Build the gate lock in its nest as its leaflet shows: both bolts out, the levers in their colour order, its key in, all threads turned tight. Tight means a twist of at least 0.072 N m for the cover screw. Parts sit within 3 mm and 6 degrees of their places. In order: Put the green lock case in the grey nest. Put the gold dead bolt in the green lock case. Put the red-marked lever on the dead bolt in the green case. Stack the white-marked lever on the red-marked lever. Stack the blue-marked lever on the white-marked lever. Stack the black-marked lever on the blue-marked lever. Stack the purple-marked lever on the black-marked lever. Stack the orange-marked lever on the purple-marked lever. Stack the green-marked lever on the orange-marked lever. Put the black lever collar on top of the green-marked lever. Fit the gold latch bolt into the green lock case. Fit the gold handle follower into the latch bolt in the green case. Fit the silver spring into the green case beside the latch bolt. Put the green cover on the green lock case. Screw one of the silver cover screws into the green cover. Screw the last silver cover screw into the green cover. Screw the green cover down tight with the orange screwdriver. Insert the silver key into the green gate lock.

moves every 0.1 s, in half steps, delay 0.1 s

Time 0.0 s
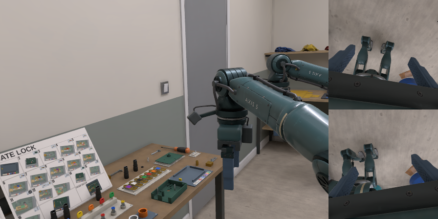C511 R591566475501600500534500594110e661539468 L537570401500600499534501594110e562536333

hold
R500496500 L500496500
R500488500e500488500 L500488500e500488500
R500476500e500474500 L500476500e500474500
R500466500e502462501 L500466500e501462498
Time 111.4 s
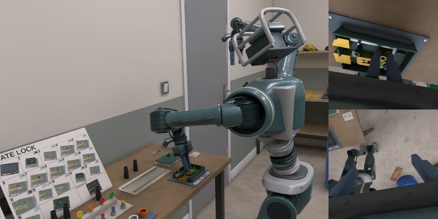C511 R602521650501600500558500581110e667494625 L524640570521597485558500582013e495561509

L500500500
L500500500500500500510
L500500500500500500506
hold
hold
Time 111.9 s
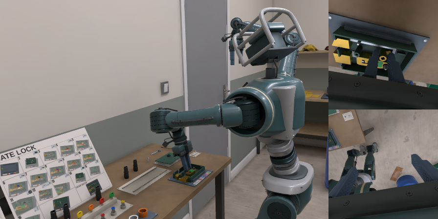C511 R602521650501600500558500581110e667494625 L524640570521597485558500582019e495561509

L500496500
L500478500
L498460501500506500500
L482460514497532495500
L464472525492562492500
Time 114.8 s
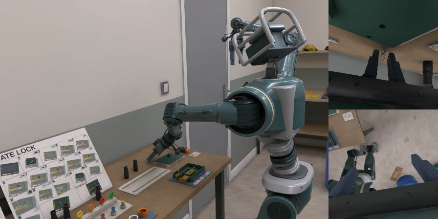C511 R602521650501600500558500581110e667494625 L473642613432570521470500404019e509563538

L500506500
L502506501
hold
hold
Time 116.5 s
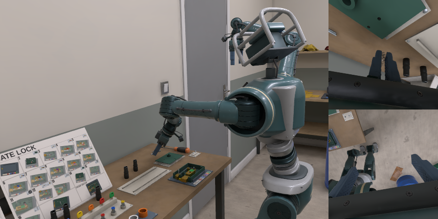C511 R602521651500600500558500581110e667494625 L486632603459591502499502400009e504554532

L598506438510440420500
L597504442517438422500e461528408
L596502445527438424500e461534384
L595498449535438427500
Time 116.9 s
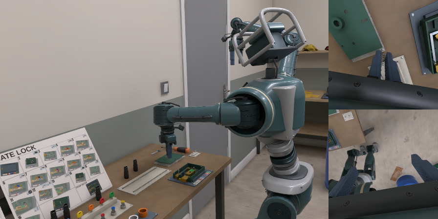C511 R602521651500600499558500581110e667494625 L507633591512599508543502410009e496560513

L592496453544440431500
L584496457548440439500
L566510464542450453500
L544522475532466467500
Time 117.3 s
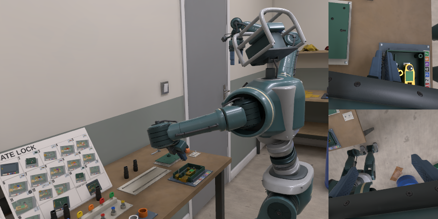C511 R602521650500600500558500581110e667494625 L524632582539578549577501436009e496572482

L524518488519482483500
hold
hold
L500502500
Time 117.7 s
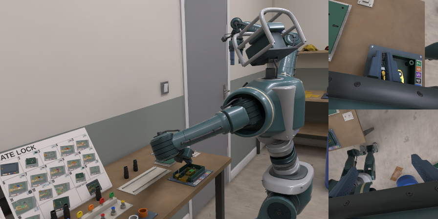C511 R602521650501600500558500581110e667494625 L527634581541570558582501442009e498575476

hold
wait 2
L500502500
hold
hold
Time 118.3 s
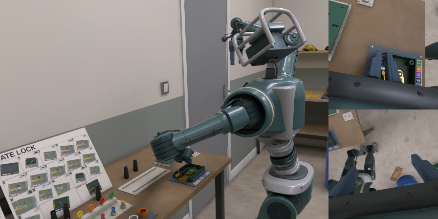C511 R602521650501600500558500581110e667494625 L527635581541570558581500442009e498576476

hold
L504500501e497492503
L506502500498500499500
L504512499
L502520501
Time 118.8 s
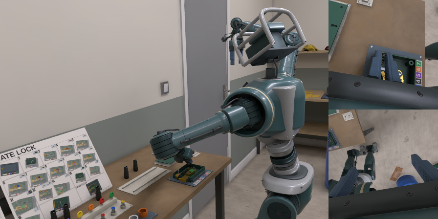C511 R602521650501600500558500581110e667494625 L528635581541571558582500442009e498575477

L500516500
hold
hold
hold
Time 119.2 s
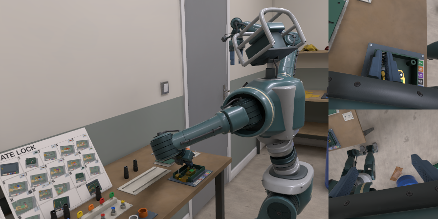C511 R602521650501600500558500581110e667494625 L528638581541571557581500442009e498576478

hold
hold
L498498499
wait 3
L500506500
L500510500
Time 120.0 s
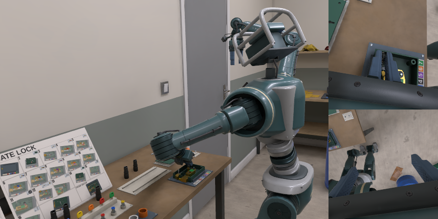C511 R602521650501600500558500581110e667494625 L527638581541571557581500442009e498576477

L502510501
L502506499
hold
hold
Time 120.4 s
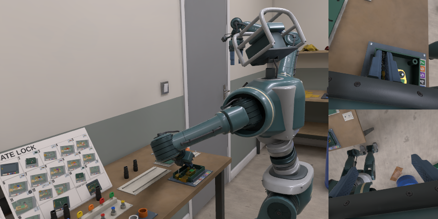C511 R602521650501600500558500581110e667494625 L528640581541571557581500442009e498577478

hold
L500500500500500500504
hold
L500488500
L500466500
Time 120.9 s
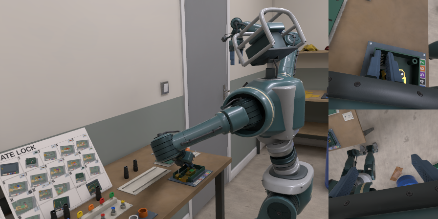C511 R602521650501600500558500581110e667494625 L528639581541571557581500442013e498577477

L497458497483500510500
L493472488454500531500
L486484482430500549523
L480484476420500559500e487414644
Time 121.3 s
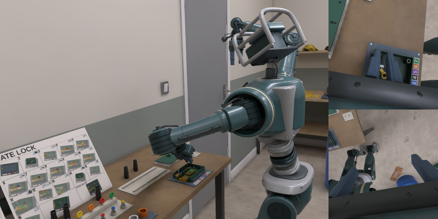C511 R602521650501600500558500581110e667494625 L527633579530586541581499442013e494565488

L480480476424500556500e503422646
L485486486455500535500e509450594
L493494494482500514500e506486537
L499500496e502500509
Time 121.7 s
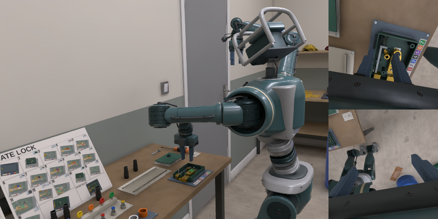C511 R602522651501600500558500581110e667494625 L523630575500600501581501442036e495555507

hold
L502502501500500500500
hold
L500500500
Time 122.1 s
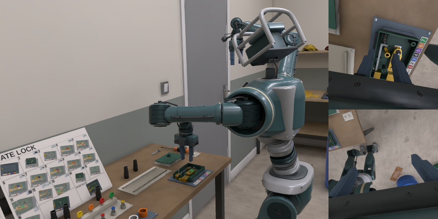C511 R602521650501600500558500581110e667494625 L523630575500600500582500442036e495555508

hold
hold
L483502539500536500500
L464504577500574500500
L456504594500590500500
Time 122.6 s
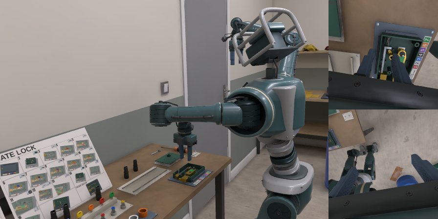C511 R602521650501600500558500581110e667494625 L520630583500600500564500423036e496556513

L456504594500592500500
L456504594500592500500e533508577
L456504594502592501500e538512579
L456502594502592501500e547516579
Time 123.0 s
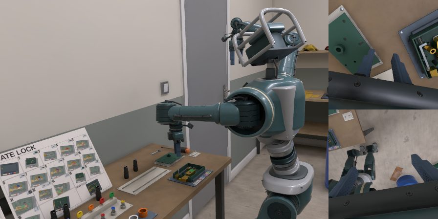C511 R602521650501600500558500581110e667494625 L510631602500600500503499400036e503558529

L456504592502590501500e558520582
L462512579502576501500
L470520564501562502500
L480520542501542502500
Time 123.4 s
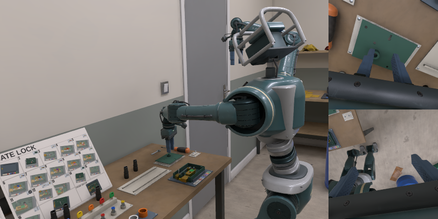C511 R602521650501600500558500581110e668494625 L502633619501600499449500414036e516563547

L490508520501520502500
hold
hold
L498504499
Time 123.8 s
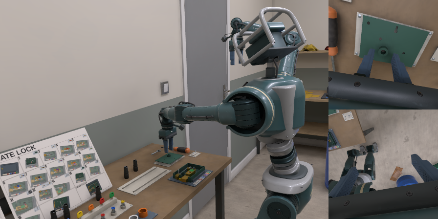C511 R602521650501600500558500581110e668494625 L501634621500600500442500419036e520565550

L498522501
L498540501
L500536500
L500518500
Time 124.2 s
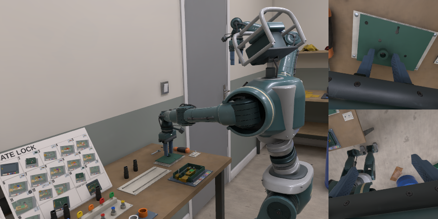C511 R602521650501600500558500581110e668494625 L501640622500600500442500419036e523568551

L500506500
hold
hold
hold
L500500500500498500464
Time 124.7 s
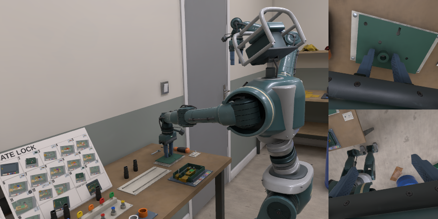C511 R602521650501600500558500581110e667494625 L501641622500600500442500418036e523569551

hold
hold
hold
hold
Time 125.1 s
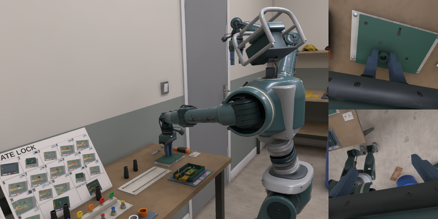C511 R602521650501600500558500581110e667494625 L501641622500600500443500418022e523569551

hold
L500490500
L500476500
L498468499
L500470500
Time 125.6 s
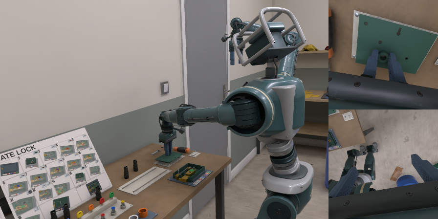C511 R602521650501600500558500581110e667494625 L501637622500600500443500418021e521567550

L505474489
L515470469e446470454
L520468450e434466438
L530478429e433470426
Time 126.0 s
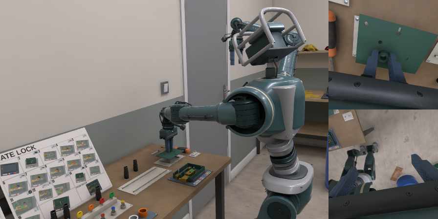C511 R602521651501600500558500581110e667494625 L504632616499600500443500418021e512561542

L538492413e437478412
L546502401e444484410
L547502397e454486413
L548504393e463490417
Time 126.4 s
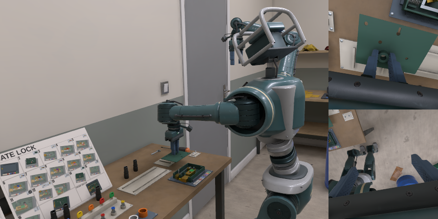C511 R602522650501600500558500581110e667495625 L512632596499600500443500418021e500558524

L547500397e469488417
L547504397e477490425
L547506397
L535500427
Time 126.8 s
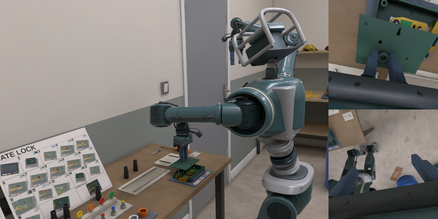C511 R602521650501600500558500581110e667494625 L522632575500600500443500418021e495556507

L516500465
hold
hold
L500510500
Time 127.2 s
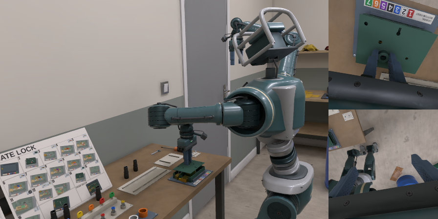C511 R602521651501600500558500581110e667494625 L524632570500600500443500418021e494556504

L500518500
L500518500
L500512500
L500508500
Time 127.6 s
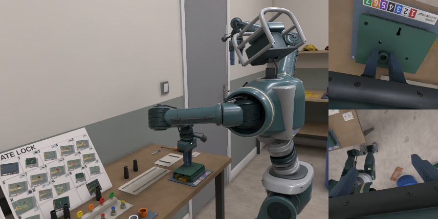C511 R602521650501600500558500581110e667494625 L524636570500600500443500418021e494558504

L500508500
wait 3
L500500500
hold
hold
L500502500500500500510
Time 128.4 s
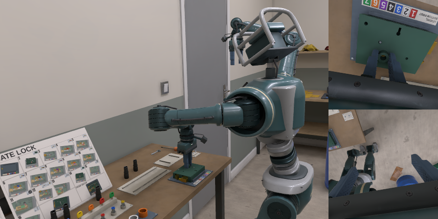C511 R602521650501600500558500581110e667494625 L524636570500600500443500418021e494558504

L500502500500500500509
hold
hold
L500490500
L500474500
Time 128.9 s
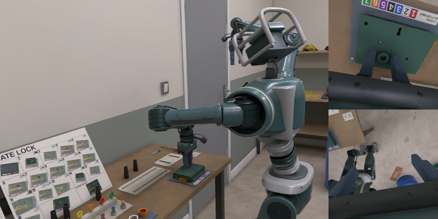C511 R602521650501600500558500581110e667494625 L524637570500600500443500418030e494558504

L489460487500484500500
L469456460500456500500
L451460437500428500500e496474418
L440468425500412500500e498476400
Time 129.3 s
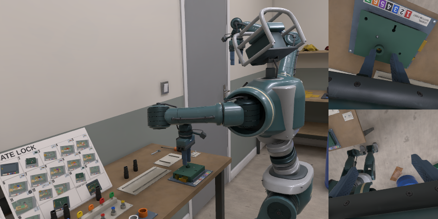C511 R602521651501600500558500581110e667494625 L520628565500600500462500408030e493553494

L437472420500404500500e506484396
L435474418500402500500e514492396
L434472417500402500500e521490402
L434474415500402500500
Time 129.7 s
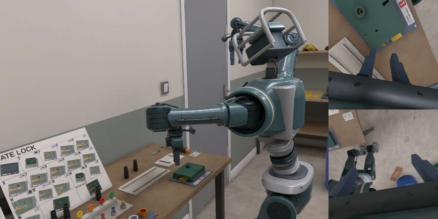C511 R602521650500600500558500581110e667494625 L506622548500600501530501405030e496551472

L435472418500402500500
L435474418499402498500
L435474420501404498500
L434474417500402500500
